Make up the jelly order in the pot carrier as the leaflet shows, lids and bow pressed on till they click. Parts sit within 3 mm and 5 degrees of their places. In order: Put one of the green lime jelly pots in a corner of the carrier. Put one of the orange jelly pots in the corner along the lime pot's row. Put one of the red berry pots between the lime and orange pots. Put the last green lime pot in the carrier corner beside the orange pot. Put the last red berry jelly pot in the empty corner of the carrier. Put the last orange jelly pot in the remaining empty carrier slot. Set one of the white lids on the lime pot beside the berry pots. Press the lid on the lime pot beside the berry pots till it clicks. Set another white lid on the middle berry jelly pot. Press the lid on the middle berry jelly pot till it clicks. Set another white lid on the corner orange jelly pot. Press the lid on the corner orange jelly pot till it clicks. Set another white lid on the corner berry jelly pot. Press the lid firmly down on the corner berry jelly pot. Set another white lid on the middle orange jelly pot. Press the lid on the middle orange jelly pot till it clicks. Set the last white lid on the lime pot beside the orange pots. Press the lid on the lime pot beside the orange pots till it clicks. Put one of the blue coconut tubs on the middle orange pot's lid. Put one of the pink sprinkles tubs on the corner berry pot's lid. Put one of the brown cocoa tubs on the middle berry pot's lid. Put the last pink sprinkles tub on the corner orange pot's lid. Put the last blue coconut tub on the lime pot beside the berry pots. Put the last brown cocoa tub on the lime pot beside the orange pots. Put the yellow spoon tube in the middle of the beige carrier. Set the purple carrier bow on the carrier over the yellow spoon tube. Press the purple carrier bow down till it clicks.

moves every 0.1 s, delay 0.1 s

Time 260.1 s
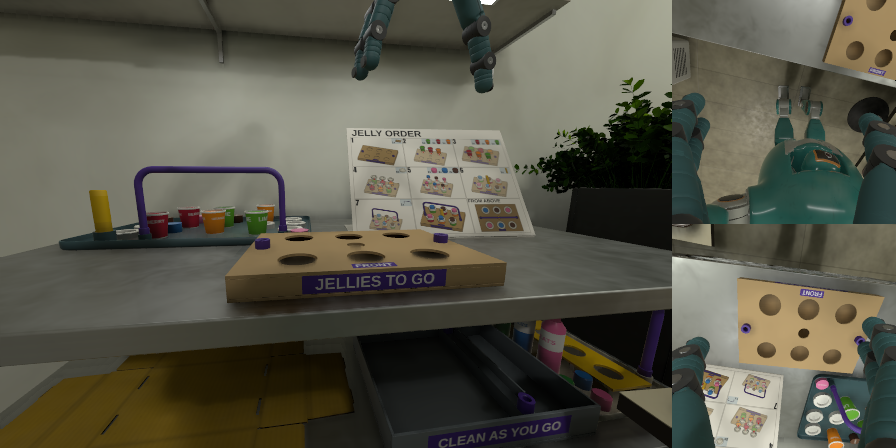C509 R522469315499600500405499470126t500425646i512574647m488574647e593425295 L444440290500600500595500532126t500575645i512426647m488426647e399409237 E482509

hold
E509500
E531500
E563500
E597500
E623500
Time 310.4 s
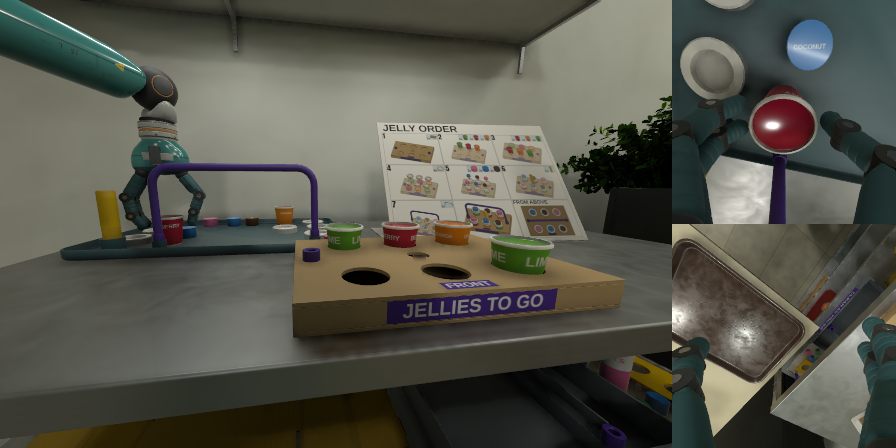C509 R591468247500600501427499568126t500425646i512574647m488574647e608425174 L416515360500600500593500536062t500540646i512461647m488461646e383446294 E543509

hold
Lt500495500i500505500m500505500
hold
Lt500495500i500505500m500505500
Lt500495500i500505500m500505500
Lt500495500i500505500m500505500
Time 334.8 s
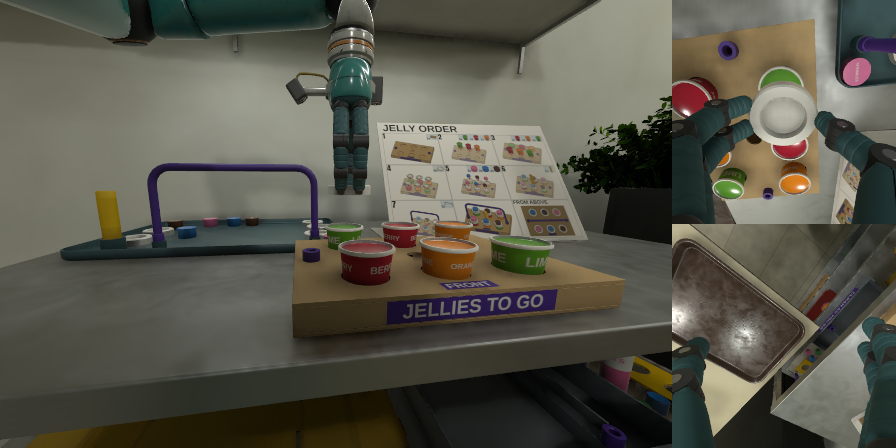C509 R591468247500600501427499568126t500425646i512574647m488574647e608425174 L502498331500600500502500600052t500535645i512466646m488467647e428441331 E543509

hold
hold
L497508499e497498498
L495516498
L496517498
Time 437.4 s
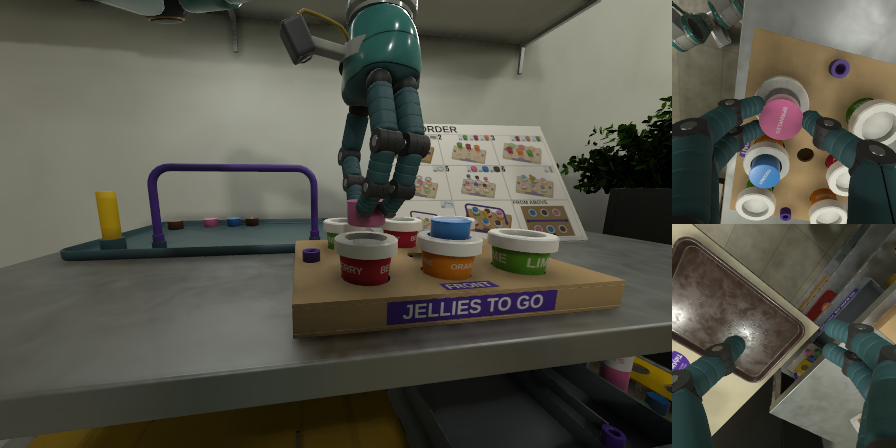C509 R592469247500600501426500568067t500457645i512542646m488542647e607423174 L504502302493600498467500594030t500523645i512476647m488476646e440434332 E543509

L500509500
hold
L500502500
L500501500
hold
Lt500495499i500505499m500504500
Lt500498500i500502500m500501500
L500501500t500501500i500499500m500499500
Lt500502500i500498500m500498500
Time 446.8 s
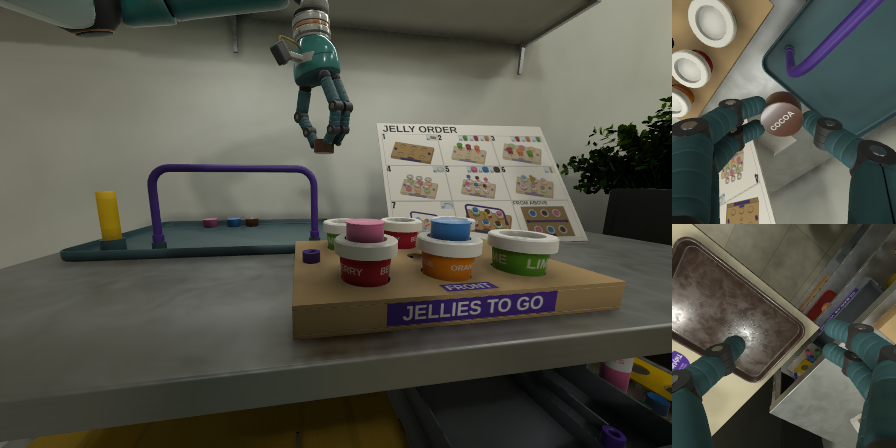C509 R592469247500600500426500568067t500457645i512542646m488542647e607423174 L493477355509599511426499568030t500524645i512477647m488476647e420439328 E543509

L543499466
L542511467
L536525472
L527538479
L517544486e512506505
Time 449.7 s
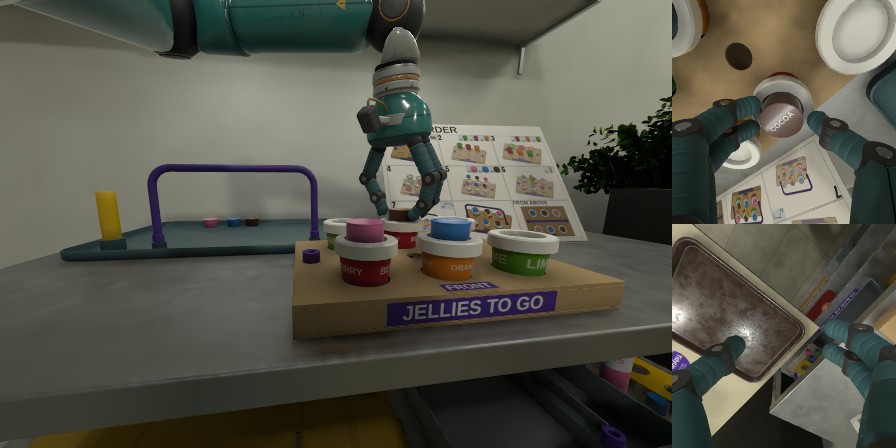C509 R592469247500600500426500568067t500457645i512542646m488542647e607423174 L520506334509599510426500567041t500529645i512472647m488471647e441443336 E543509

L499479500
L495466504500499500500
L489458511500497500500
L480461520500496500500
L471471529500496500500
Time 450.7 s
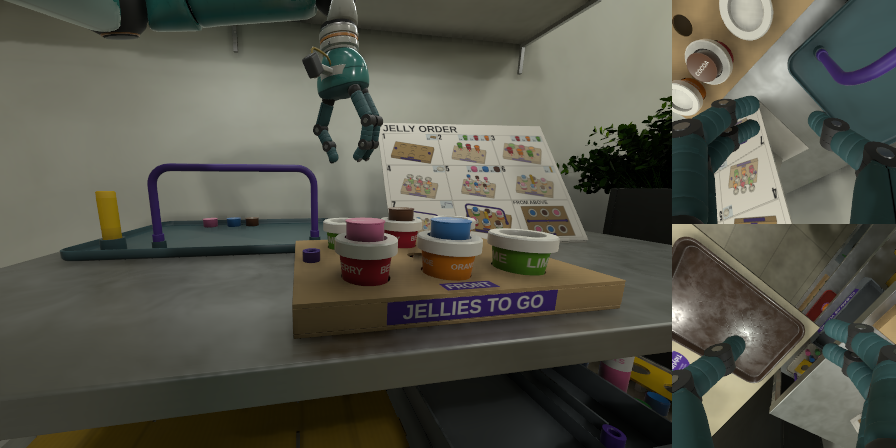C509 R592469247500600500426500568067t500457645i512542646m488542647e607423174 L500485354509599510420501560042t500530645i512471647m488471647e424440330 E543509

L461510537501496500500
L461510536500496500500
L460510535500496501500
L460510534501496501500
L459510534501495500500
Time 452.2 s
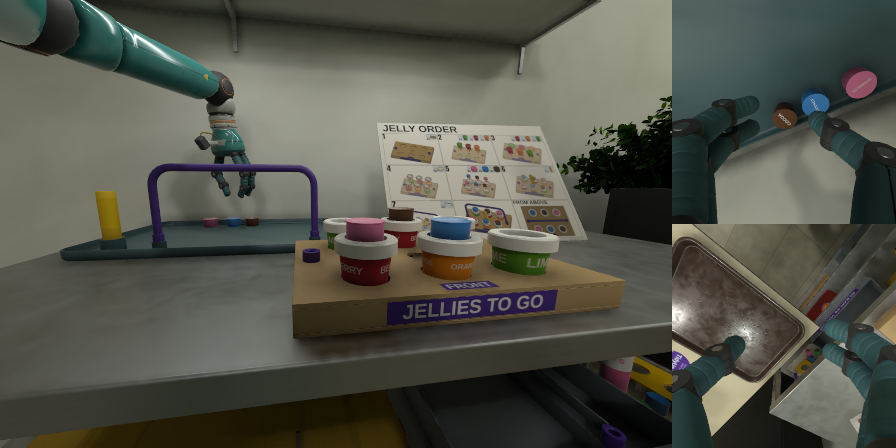C509 R592469247500600501426500568067t500457645i512542646m488542647e607423174 L429503402506599512408501539042t500530645i512471647m488471647e407448323 E543509

L457518515501496500500
L466519512500497500500e514506510
L478515508500498501500
hold
hold
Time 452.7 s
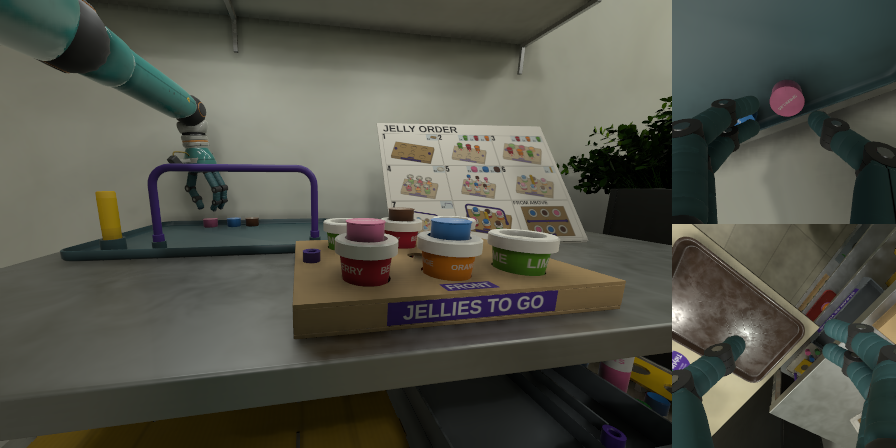C509 R591469247500600501426500568067t500457645i512542646m488542647e607423174 L409512409505599513406500534042t500530645i512471647m488471647e413451328 E543509

L500500500
L500500501
hold
hold
L501510501
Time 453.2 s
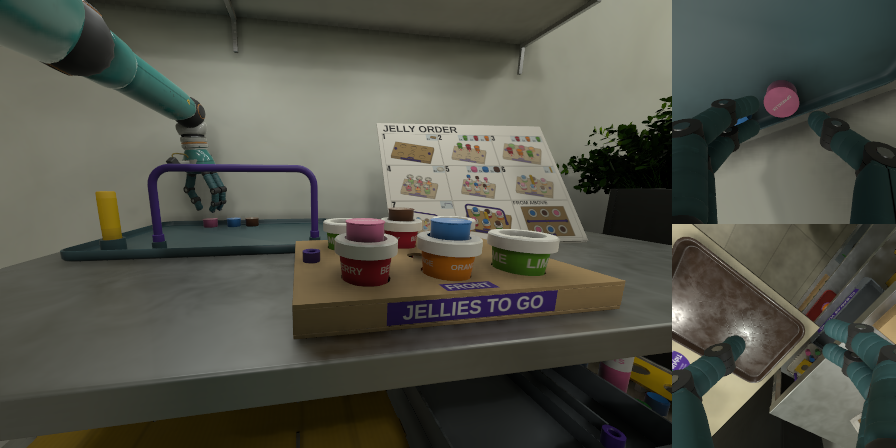C509 R592469247500600500426500568067t500457645i512542646m488542647e607423174 L408512410504599513406500533042t500530645i512471647m488471647e413452328 E543509

L502520502
L502521502
L501516501
L500509500
hold
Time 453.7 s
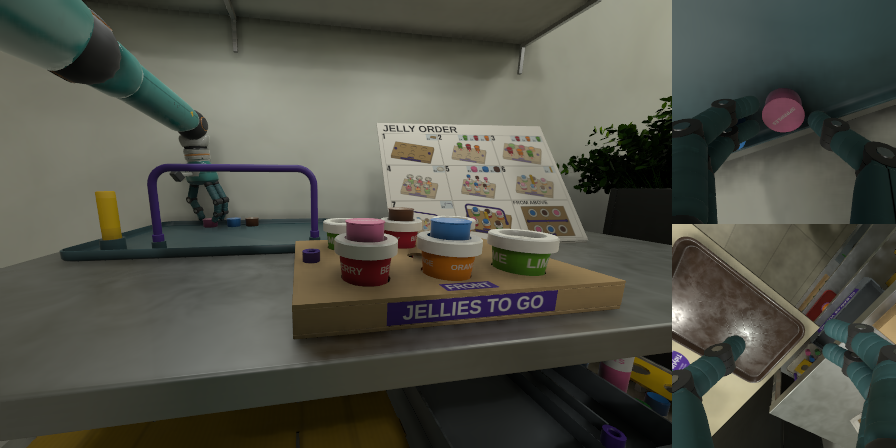C509 R592469247500600500426500568067t500457645i512542646m488542647e607423174 L409520410504599513406500533042t500530645i512471647m488471647e414454329 E543509

hold
Lt500496500i500504500m500505500
Lt500495500i500505500
Lt500495500i500505500m500506500
Lt500495500i500505500m500506500
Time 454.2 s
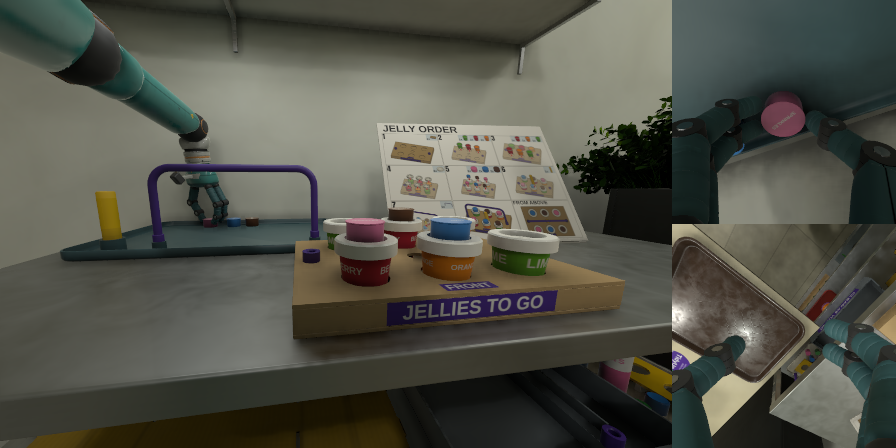C509 R592469247500600500426500568067t500457645i512542646m488542647e607423174 L409521410504599513406500533034t500526645i512475647m488475647e414454329 E543509

Lt500500501i500505500m500506500
Lt500498499i500501499m500502499
Lt500494498i500502499m500503498
Lt500491497i500503499m500504498
L500498500i500504499
L503487499t500493498i500505499m500506499
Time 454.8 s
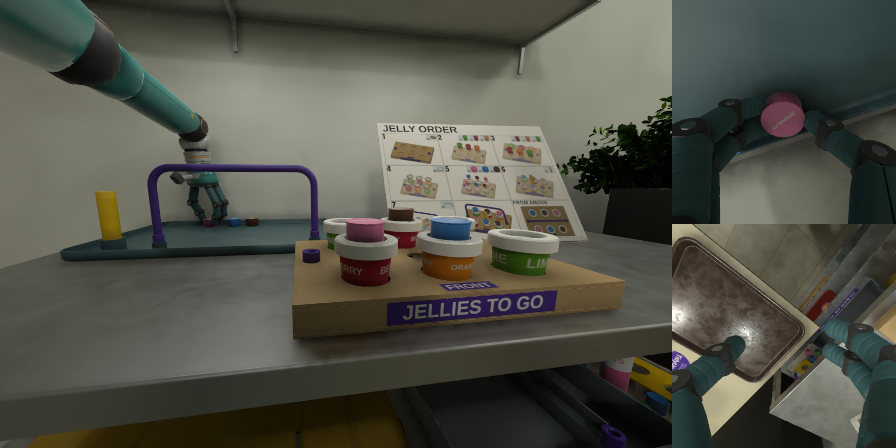C509 R592469247500600500426500568067t500457645i512542646m488542647e607423174 L409521410504599513406500533031t500524645i512477646m488477647e414454329 E543509

L509475497
L525472493500501500500
L540477489500503500500
L549485486500504500500
L552491484500504499500
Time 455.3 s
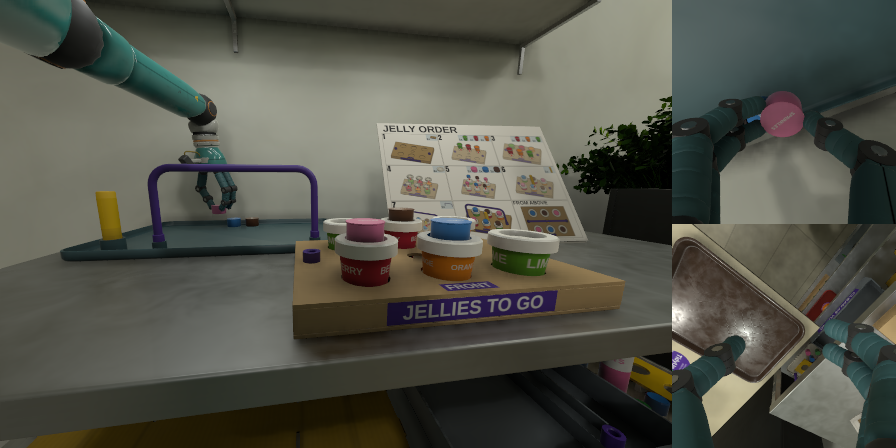C509 R591469247500600500426500568067t500457645i512542646m488542647e607423174 L419510408504599513406500535030t500524645i512477647m488477647e411449326 E543509

L552494482500504499500
L552495481500504500500
L551495479499503500500
L551495477499504499500
L550495476500504499500
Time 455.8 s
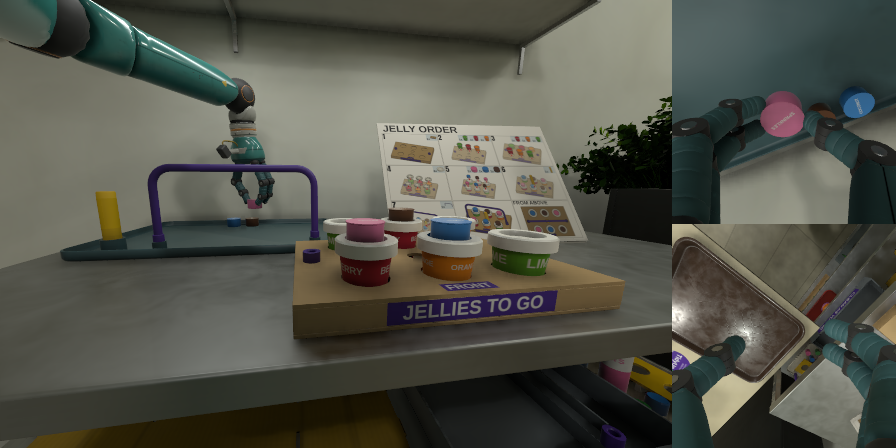C509 R592469247500600500426500568067t500457645i512542646m488542647e607423174 L447506398505599513409499542030t500524645i512477647m488477647e409447325 E543509

L549495475500504500500
L548495475499504500500
L548495474499504499500e515495507
L548495472499504499500
L548495471500504500500
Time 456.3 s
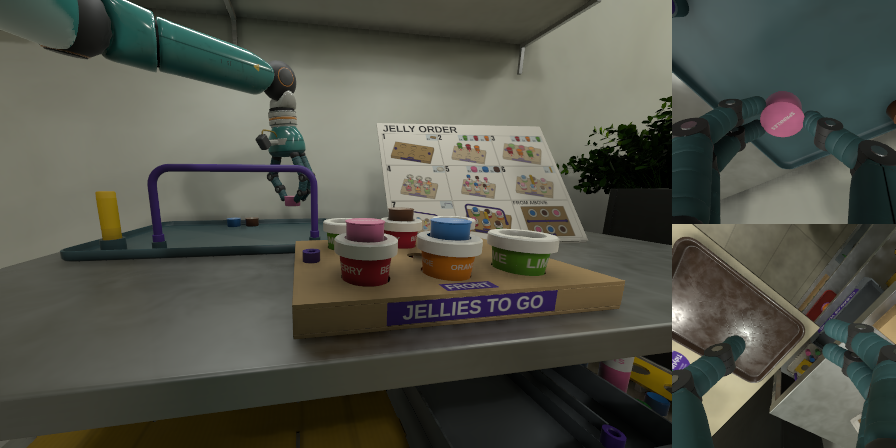C509 R592469247500600500426500568067t500457645i512542646m488542647e607423174 L474504384506599512412500548030t500524645i512477647m488477647e415446327 E543509

L547496471500504500500
L546496470500504500500
L546496469499504500500
L546495469499504499500e529493508
L545495468499504499500
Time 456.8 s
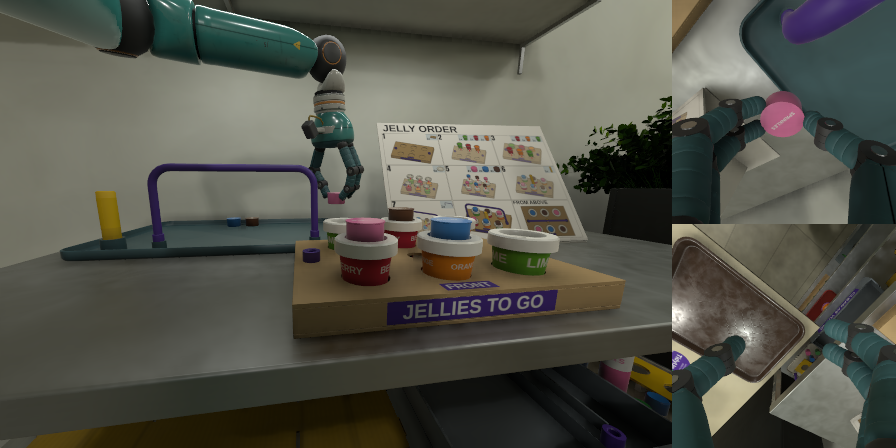C509 R592469247500600500426500568067t500457645i512542646m488542647e607423174 L499501368507599512416499555030t500524645i512477647m488477647e427444332 E543509

L544495468500504500500
L544496467500504500500
L544496467500504500500
L544496466500504500500e538493501
L543496467499504499500e539493499
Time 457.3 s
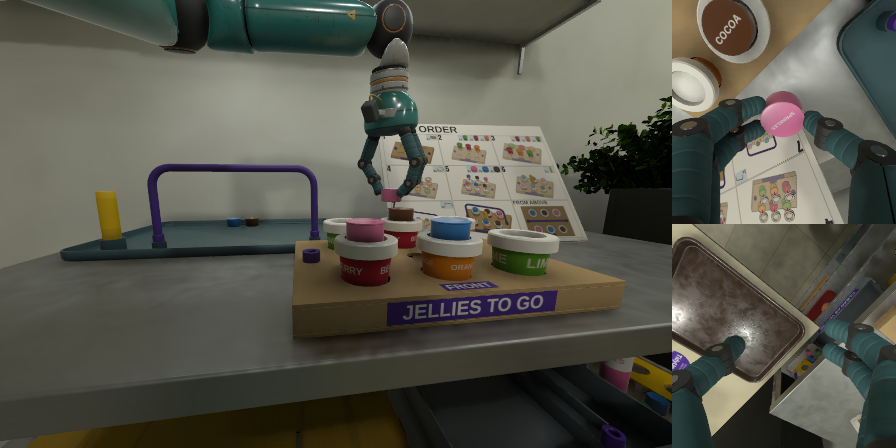C509 R592469247500600500426500568067t500457645i512542646m488542647e607423174 L523499351508599511421499561030t500524645i512477647m488477647e445441336 E543509

L538496470499503499500e536493497
L531497474500503499500e530496497
L518498485
hold
L500500500
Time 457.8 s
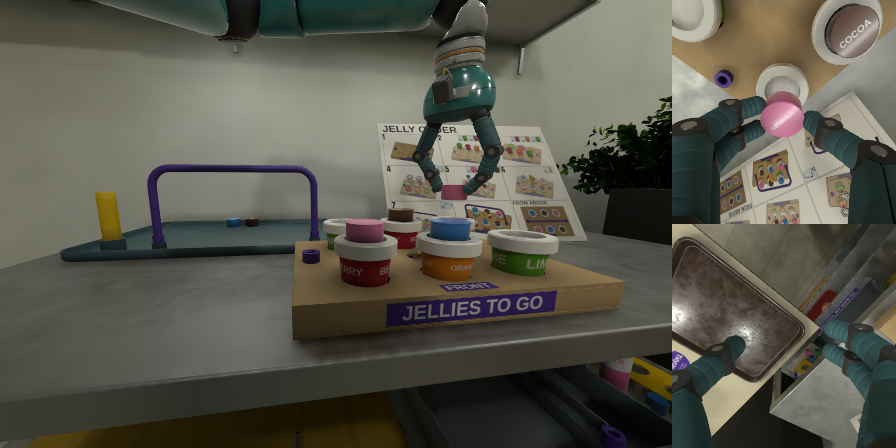C509 R591469247500600501426500568067t500457645i512542646m488542647e607423174 L542497337509599511424500565030t500524645i512477647m488477647e462438334 E543509

hold
L500502500
L499509500
L498515500
L498517500
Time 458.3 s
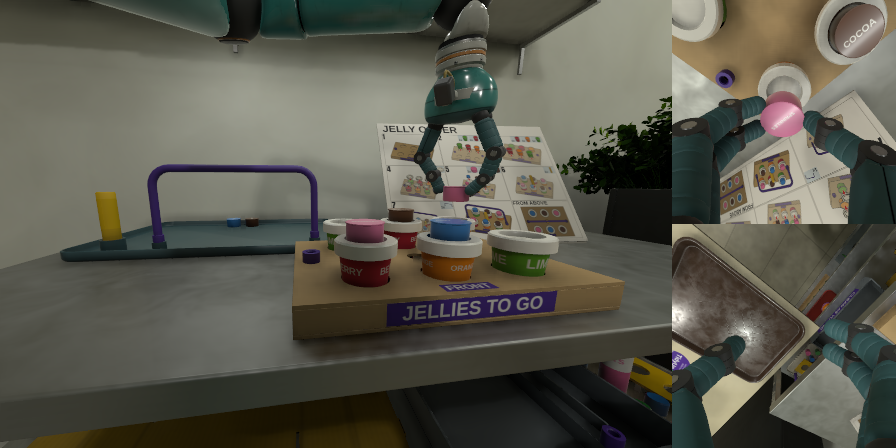C509 R591469247500600500426500568067t500457645i512542646m488542647e607423174 L542499337510599511424500565030t500524645i512477647m488477647e462439335 E543509

L499515500
L500512500
L500509500
L500505500
hold
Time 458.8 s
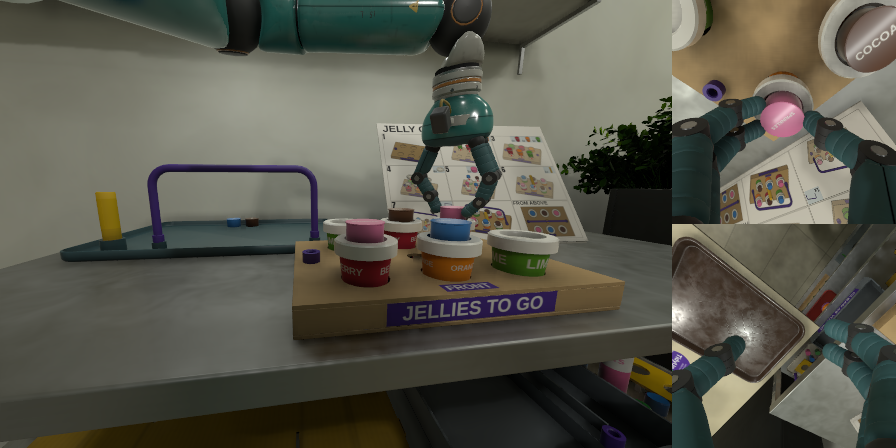C509 R591469247500600500426500568067t500457645i512542646m488542647e607423174 L541506337510599511424500565030t500524645i512477647m488477647e462442336 E543509

hold
L500501500500500501500t500497499i500502499m500503499
Lt500501500i500501500m500501500
Lt500502500i500498500m500498500
Lt500502500i500497500m500497500
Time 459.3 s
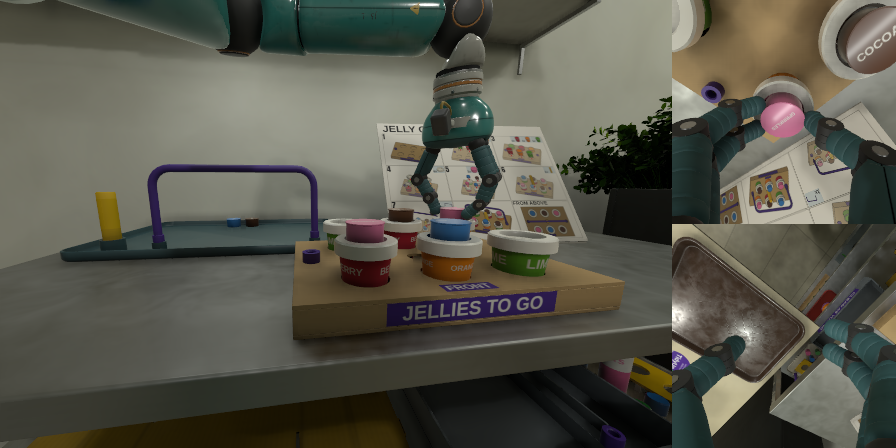C509 R592469247500600500426500568067t500457645i512542646m488542647e607423174 L541506337509599511424500565032t500525645i512476646m488476647e462442336 E543509

Lt500503500i500496500m500496500
Lt500505500i500494500m500495500
Lt500504500i500494500
Li500494500
Li500497500
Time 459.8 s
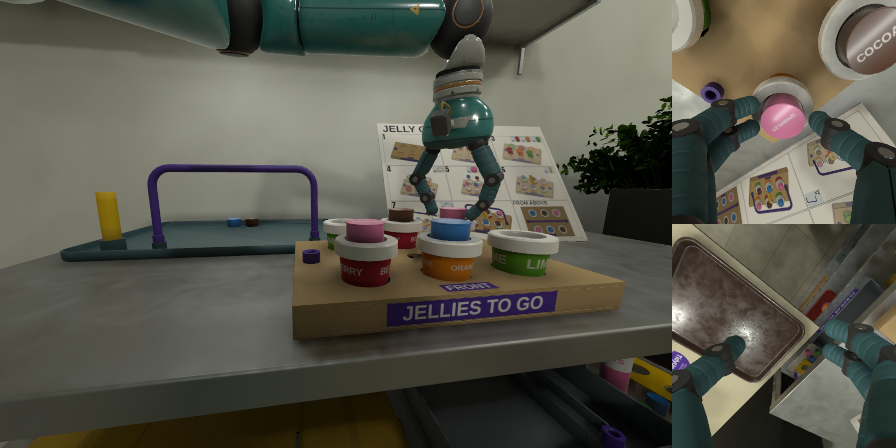C509 R591469247500600500426500568067t500457645i512542646m488542647e607423174 L541506337509599511424500565043t500530645i512470646m488471647e462442336 E543509

Li500500501
L499493501i500501500
L498481503
L490478511500501500500i500501500
L476485524500502501500
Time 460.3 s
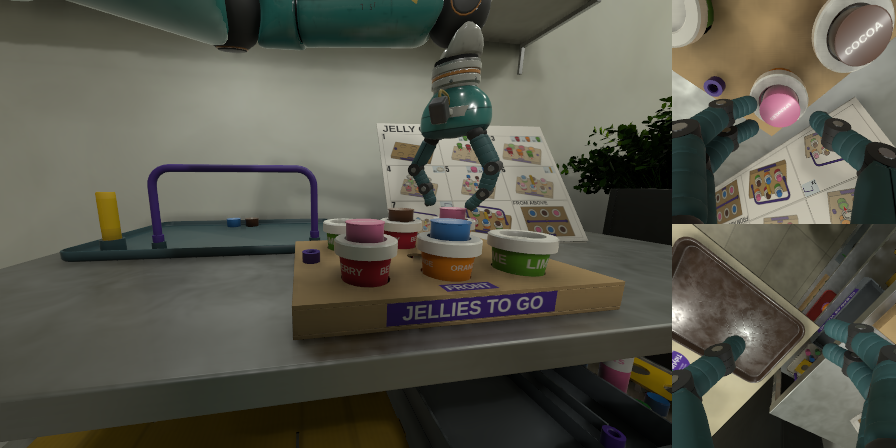C509 R591469247500600500426500568067t500457645i512542646m488542647e607423174 L540501338509599511424500565044t500531645i512470646m488470647e461441335 E543509

L466495534501503502500
L463502537501503503500e471503501
L463505537501503503500e472501499
L463505536501503503500
L462505535501504503500
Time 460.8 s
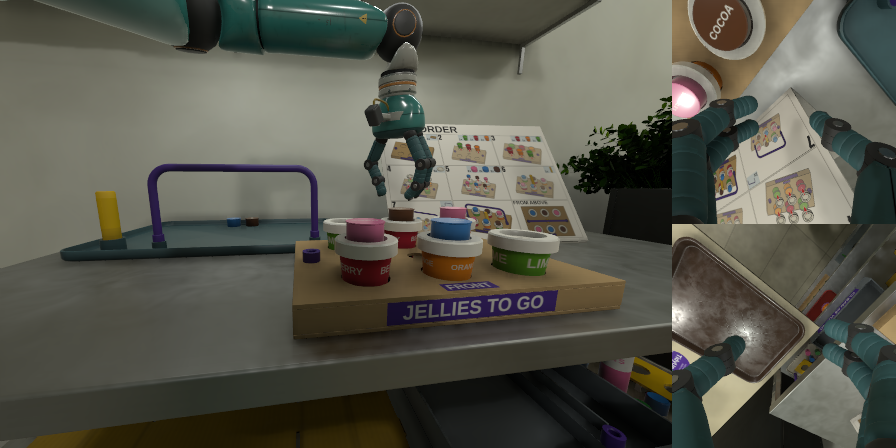C509 R592469247500600500426500568067t500457645i512542646m488542647e607423174 L522500356506599511428496569044t500531645i512470647m488470647e447441336 E543509

L461506535501504503500
L461506534501503503500
L460506533501503504500
L459507532501503504500
L459506532501503503500
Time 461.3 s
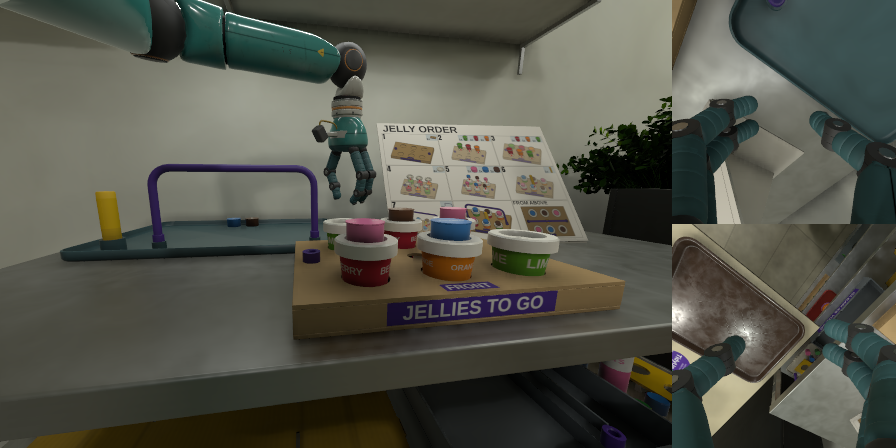C509 R592469247500600501426500568067t500457645i512542646m488542647e607423174 L500503374500599512433491574044t500531645i512470647m488470647e434444335 E543509

L459506531502504503500
L458506530502504503500
L458507529501503503500
L457507528501503503500e488502496
L456507527501504503500e489499495
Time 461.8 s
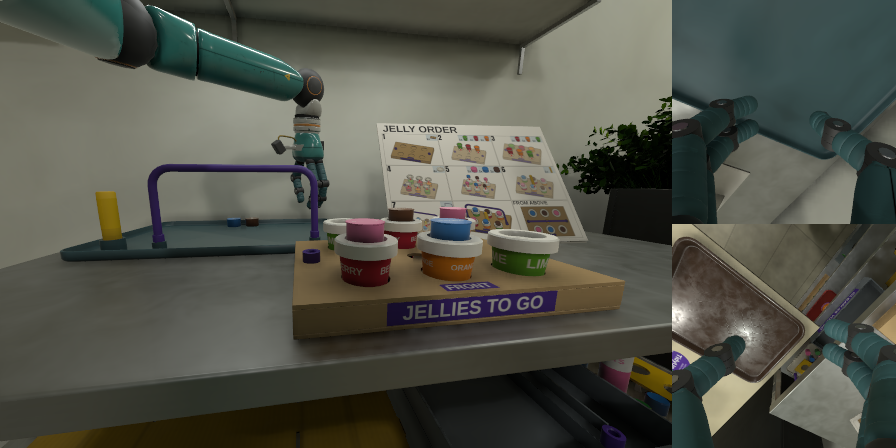C509 R592469247500600501426500568067t500457645i512542646m488542647e607423174 L477507390496599514439487578044t500531645i512470647m488470647e425447333 E543509

L455507526501504503500
L455507525501503503500
L454507524502503503500
L454507522502503503500
L454508521501503503500
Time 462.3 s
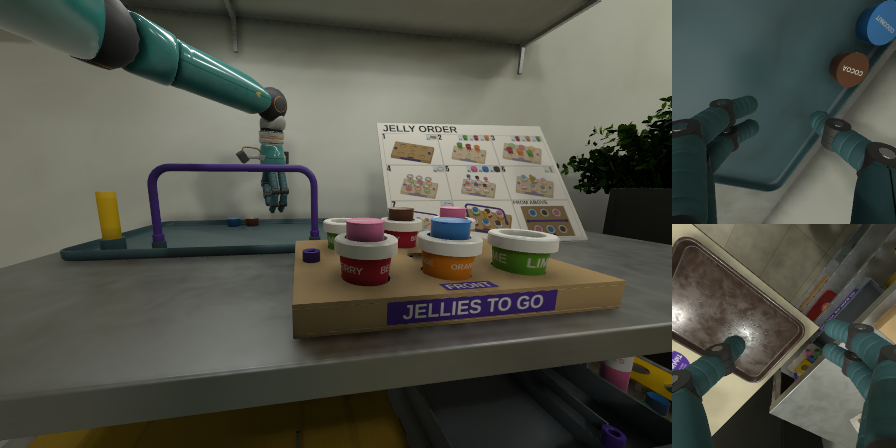C509 R592469247500600501426500568067t500457645i512542646m488542647e607423174 L453511404492598516445482582044t500531645i512470647m488470647e420448331 E543509

L457507519501503503500
L463506515501503503500
L474504510501502502500
L488502504
hold
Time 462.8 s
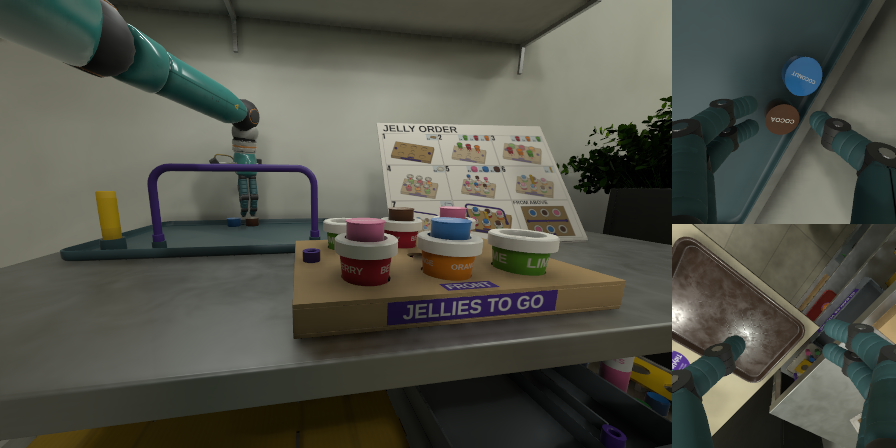C509 R592469247500600501426500568067t500457645i512542646m488542647e607423174 L434514412489598518449479584044t500531645i512470647m488470647e418451331 E543509

hold
hold
L501507501
L501513501
L501516500
L500514500
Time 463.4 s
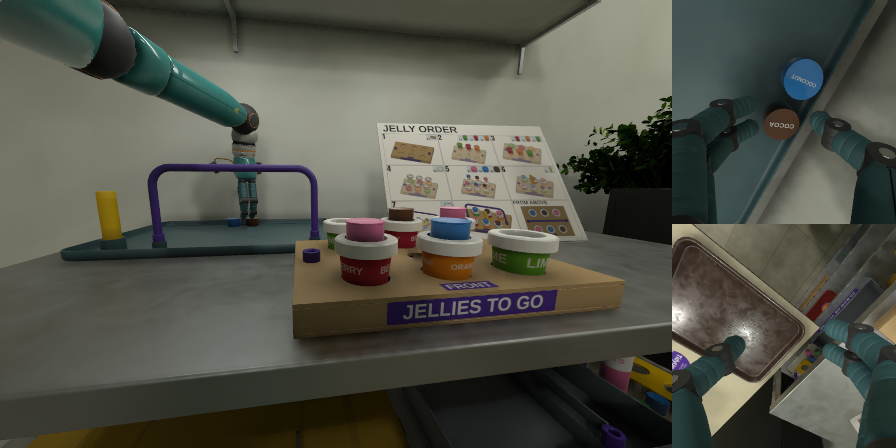C509 R592469247500600500426500568067t500457645i512542646m488542647e607423174 L434517412489598518449479584044t500531645i512470647m488470647e418451331 E543509

L500509500
L499504499
L495501495
L491500490
L489500488
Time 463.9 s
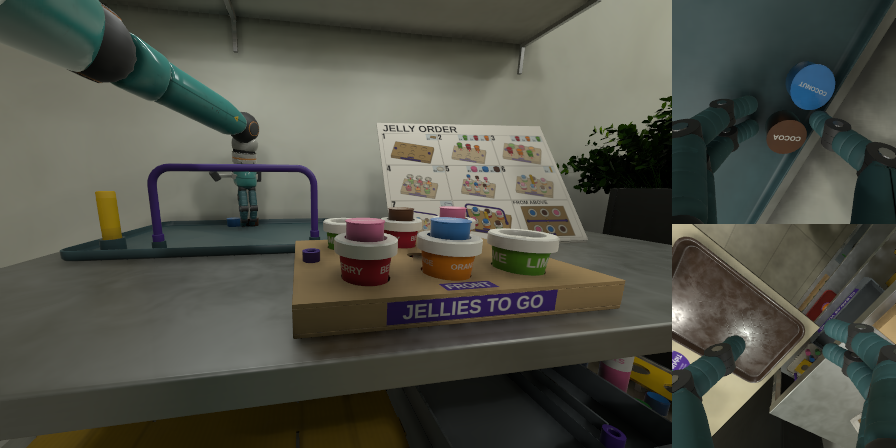C509 R592469247500600500426500568067t500457645i512542646m488542647e607423174 L433521411489598518449479584044t500531645i512470647m488470647e417452330 E543509

L490499489
L495493494
L499488499
L499485501498495498500
L496485501496489496500
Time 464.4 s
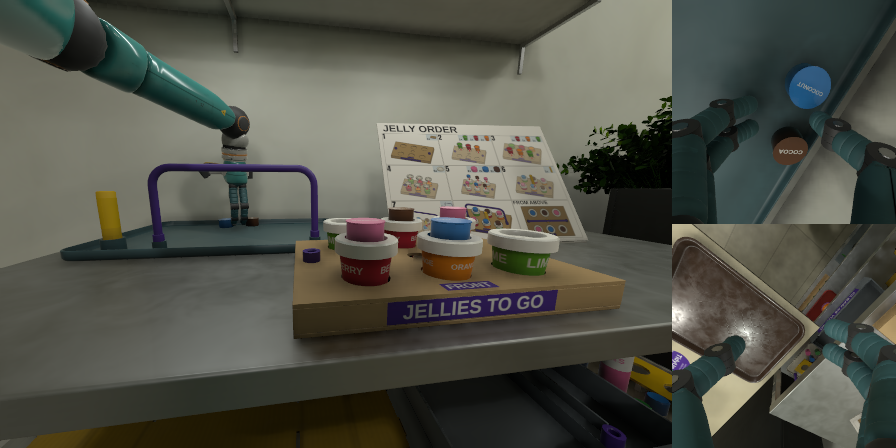C509 R592469247500600500426500568067t500457645i512542646m488542647e607423174 L429518407489598518449479584044t500531645i512470647m488470647e412450327 E543509

L493489502495485495500
L490493503495483495500
L489495503495483495500
L487497502495483495500
L487499502495483495500
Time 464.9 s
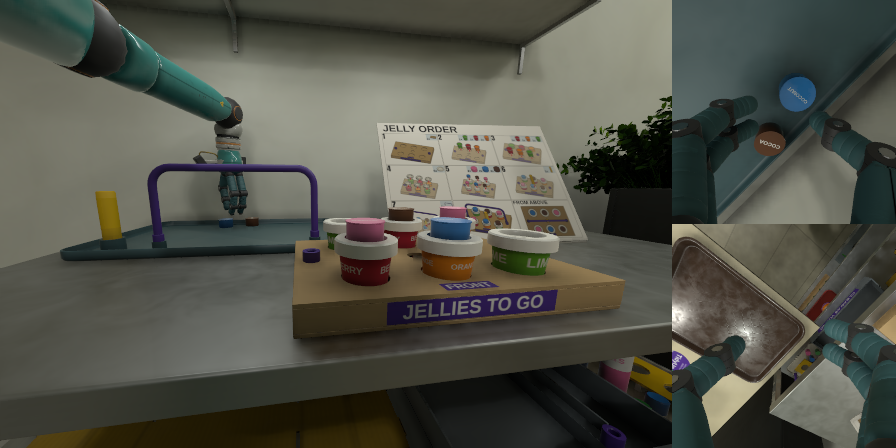C509 R592469247500600500426500568067t500457645i512542646m488542647e607423174 L425513408494600507428491568044t500531645i512470647m488470647e417451330 E543509

L488500503495484496500
L492500502497490497500
L498500501499497499500
hold
hold
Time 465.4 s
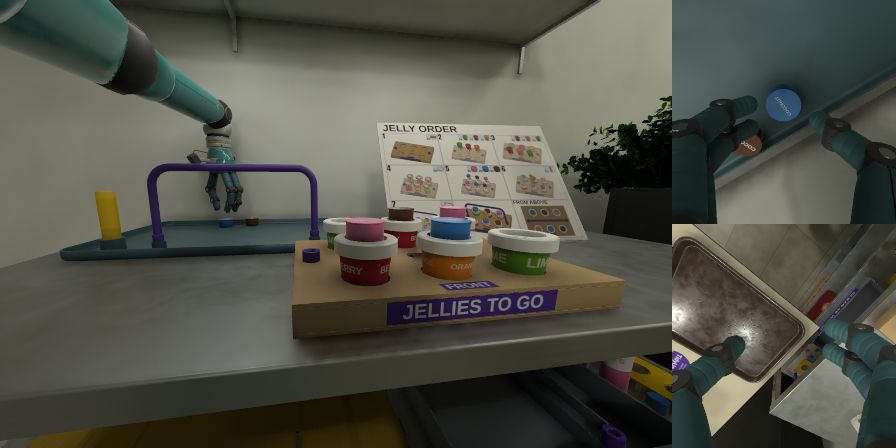C509 R592469247500600500426500568067t500457645i512542646m488542647e607423174 L421512409500600500414500551044t500531645i512470647m488470647e424455334 E543509

L500511501
L500520502
L500521501
L500515500
L499508500
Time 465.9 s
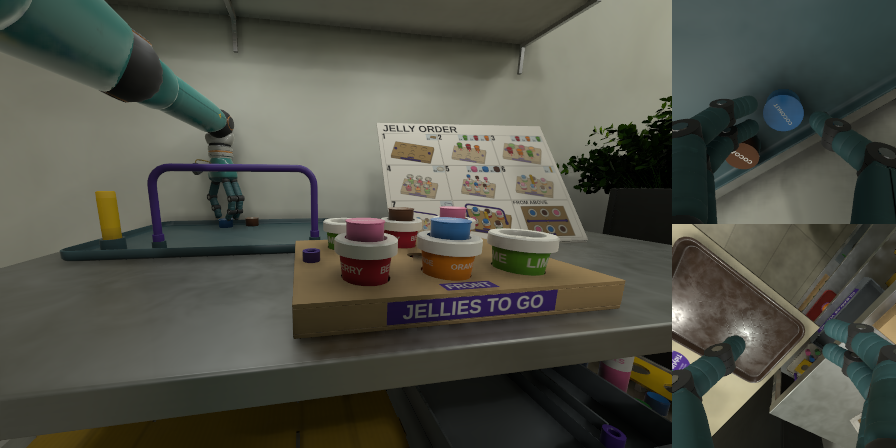C509 R592469247500600500426500568067t500457645i512542646m488542647e607423174 L421519409500600500414500552044t500531645i512470647m488470647e424458334 E543509

hold
hold
hold
Lt500495500i500505500m500506500
L500500500
Li500505500m500506500
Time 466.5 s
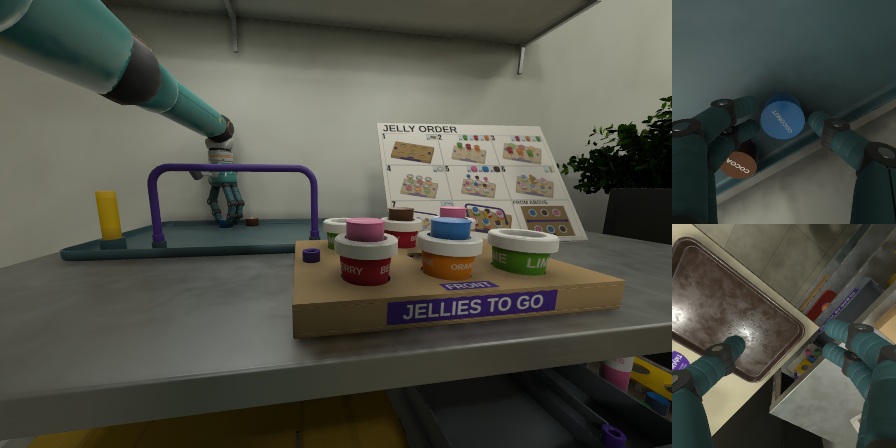C509 R592469247500600500426500568067t500457645i512542646m488542647e607423174 L421521409500600500414500552039t500529645i512472647m488473647e424459335 E543509

Lt500496500i500505500m500506500
Lt500496500i500505500m500506500
Lt500501500i500505500m500501499
Lt500499500i500501500m500502499
Lt500495499i500502499m500505499
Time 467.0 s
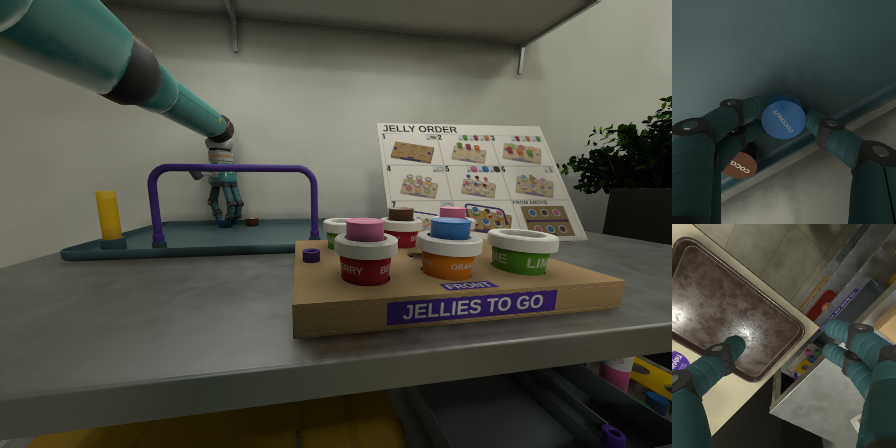C509 R592469247500600500426500568067t500457645i512542646m488542647e607423174 L421521409500600500414500552032t500527646i512478647m488477647e424459335 E543509

Lt500492498i500503499m500506499
Lt500494499i500503499m500505499
L503494499
L507483496e496486497
L516473491
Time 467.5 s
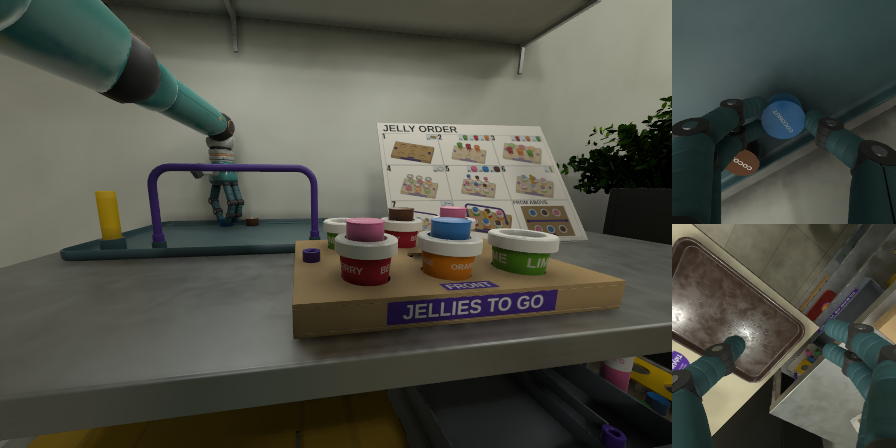C509 R592469247500600500426500568067t500457645i512542646m488542647e607423174 L422519409500600500414500552031t500525646i512478647m488478647e424458334 E543509

L527469485t500494498
L535469481500501500500
L539470479i500504499
L540472477m500506498
L539474475499501500500t500493498
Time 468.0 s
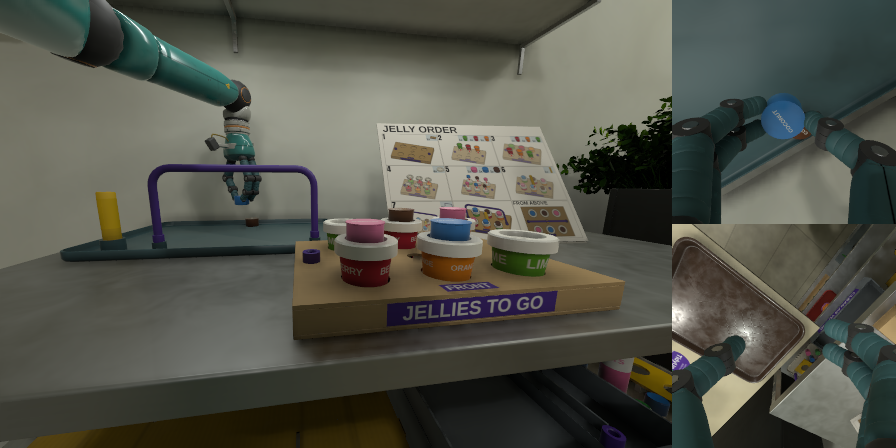C509 R592469247500600500426500568067t500457645i512542646m488542647e607423174 L438503400500600501415499552030t500525645i512478647m488478647e416448329 E543509

L538476473
L537477471
L536478468499501499500i500505498
L535479466
L534480464
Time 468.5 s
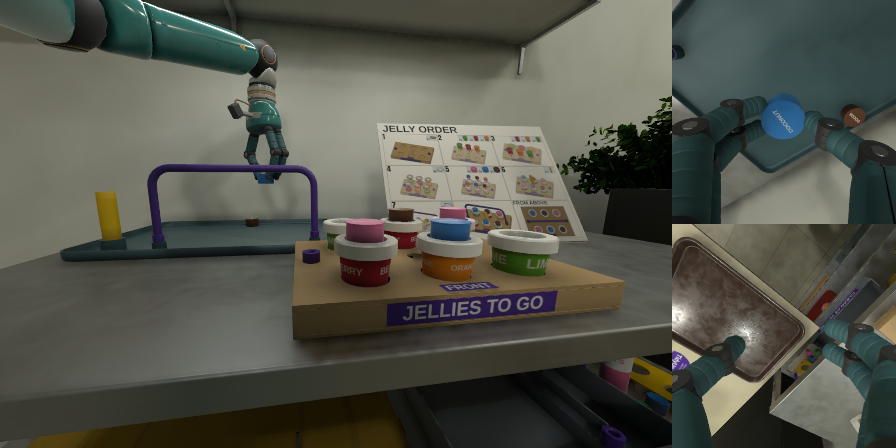C509 R591469247500600500426500568067t500457645i512542646m488542647e607423174 L458490384500600500416499554030t500525645i512478646m488478647e413445326 E543509

L533481463499501500500
L532482462
L531482461
L530483460499501499500e506492500
L530484459
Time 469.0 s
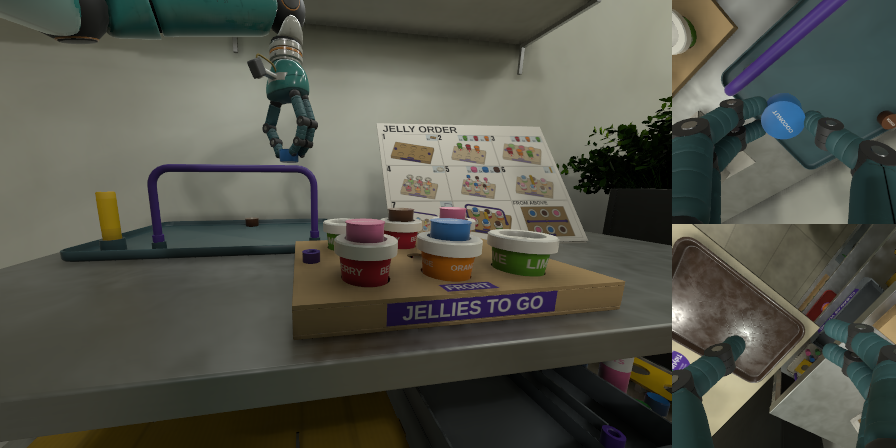C509 R592469247500600500426500568067t500457645i512542646m488542647e607423174 L476480363500600500416499555030t500525645i512478646m488478647e414443326 E543509

L530487458500501500500
L530492458
L530500458499501500500
L529510460
L524524466499501500500
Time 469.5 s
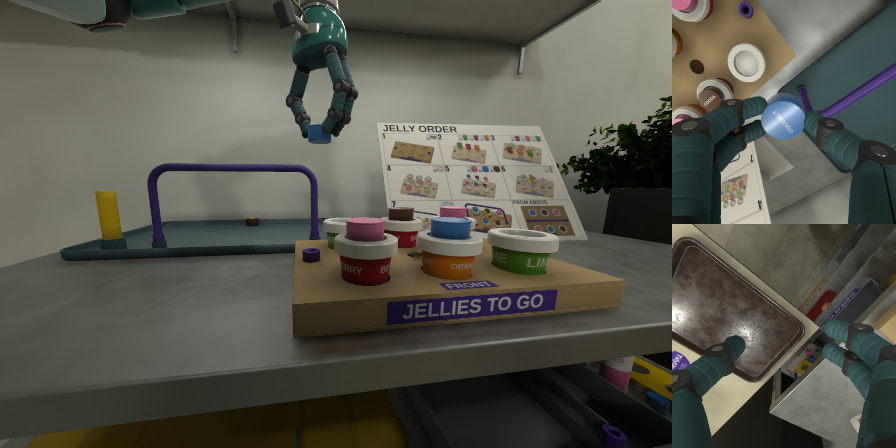C509 R592469247500600500426500568067t500457645i512542646m488542647e607423174 L492476341499600501417499556030t500525645i512478646m488478647e421438328 E543509

L519537474
L512542484499501499500e504504503
L505539492
L501527497
L500513499
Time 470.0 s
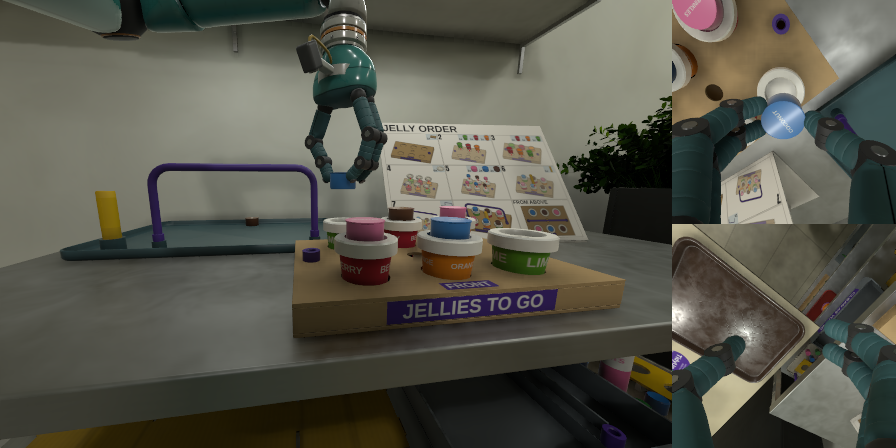C509 R592469247500600500426500568067t500457645i512542646m488542647e607423174 L499495330499600500418500557030t500525645i512478646m488478647e425440330 E543509

hold
hold
L500508500
L501516499
L501518499
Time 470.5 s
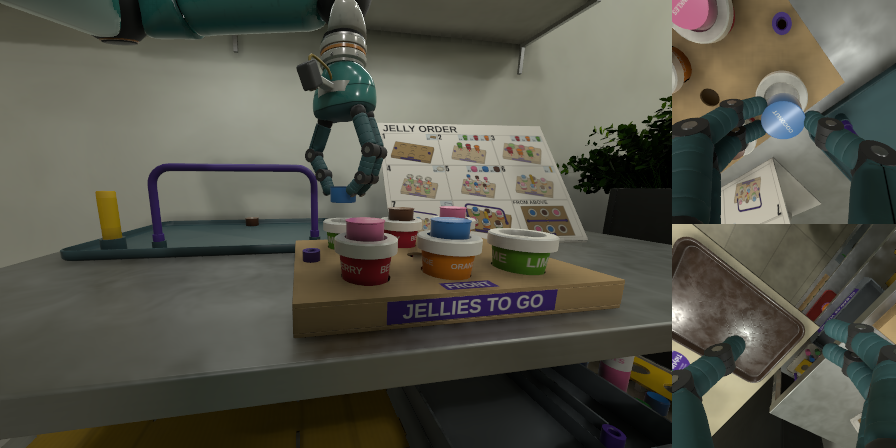C509 R592469247500600501426500568067t500457645i512542646m488542647e607423174 L499499330500600500418500557030t500525645i512478646m488478647e425441331 E543509

L500515500
L500512500
L500509500
L500505500
hold
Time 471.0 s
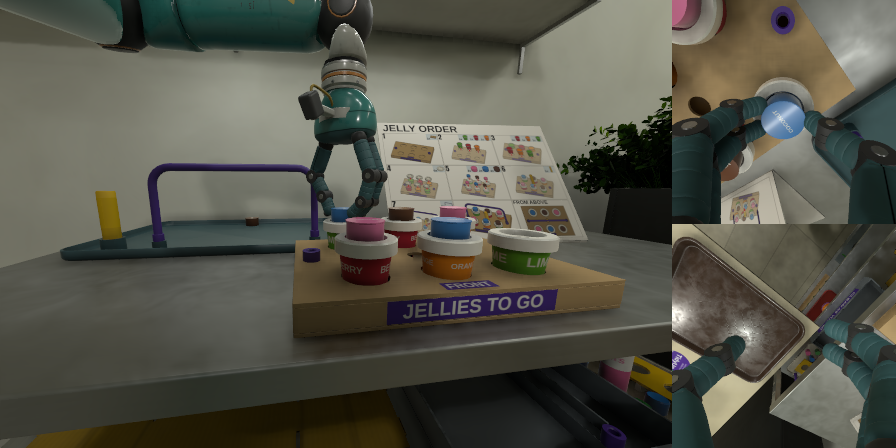C509 R592469247500600500426500568067t500457645i512542646m488542647e607423174 L500506330500600500418500557030t500525645i512478646m488478647e425443331 E543509

hold
Lt500497499i500502500m500503499
Lt500499500i500501500m500501500
Lt500502500i500499500m500499500
Lt500503500i500497500m500497500
Lt500504500i500496500m500496500
Lt500505500i500494500m500493500
Lt500503500m500495500
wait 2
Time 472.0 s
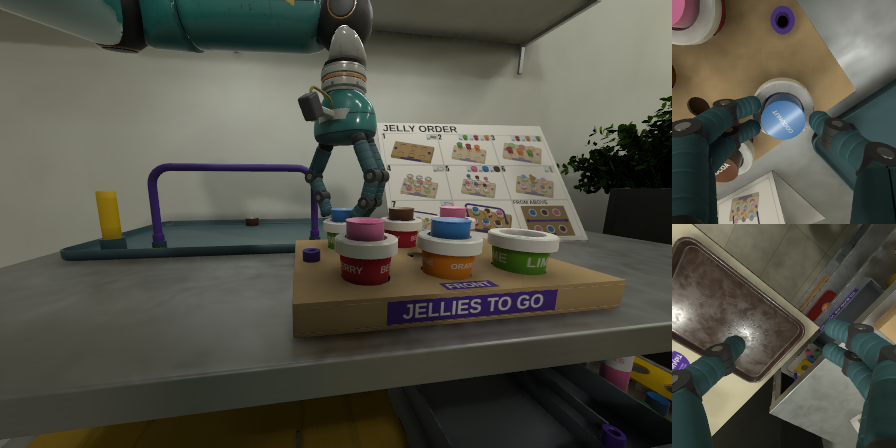C509 R592469247500600500426500568067t500457645i512542646m488542647e607423174 L500506330500600500418500557042t500531645i512472647m488471647e425443331 E543509

hold
L500493500
L500479500
L499465503501499500500
L496454508501496500500
L491453517501494500500
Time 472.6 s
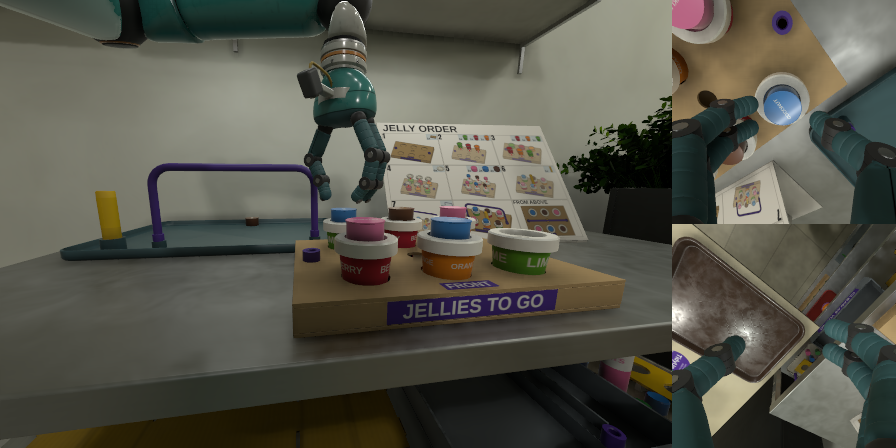C509 R592469247500600500426500568067t500457645i512542646m488542647e607423174 L499498331500600501418500557044t500531645i512470647m488470647e425441331 E543509

L485460527501493500500
L479472537502493500500e488495493
L476485543502493500500e487499494
L475496546502493499500
L474505547502493500500
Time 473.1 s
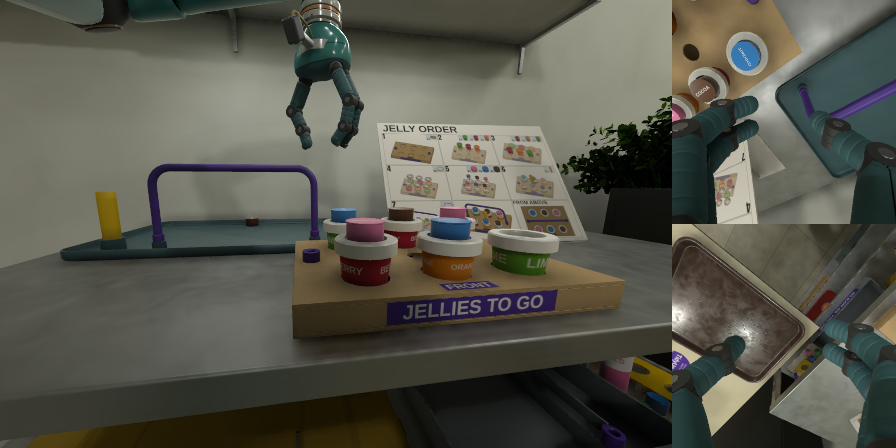C509 R591469247500600501426500568067t500457645i512542646m488542647e607423174 L491480346501600503411499546044t500531645i512470647m488470647e420439328 E543509

L474510548503493500500
L473513547503493500500
L473515545502493500500
L473515544502493499500
L472516544503493499500
